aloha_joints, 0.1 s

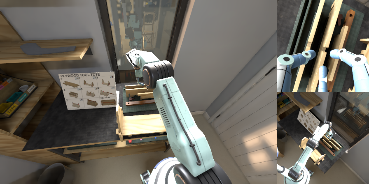R joints 2 51 51 -21 83 -152, 613 -106 162, -18 -35 -92, -90 43 1, 36, tips 0 -26 147, 23 13 147, -22 13 146. Torso joints 302. Base. Camera 45 181 696, 65 -25 -72, -37 -93 0
[0.028, 0.887, 0.896, -0.361, 1.444, -2.652, 0.25, 0.000, -0.026, 0.147, 0.023, 0.013, 0.147, -0.022, 0.013, 0.146, 0.302, 0.000, 0.000, 0.000]

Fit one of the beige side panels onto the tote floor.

[-0.018, 0.978, 0.772, -0.459, 1.471, -2.720, 0.25, 0.000, -0.026, 0.147, 0.022, 0.013, 0.147, -0.023, 0.013, 0.146, 0.302, 0.000, 0.000, 0.000]
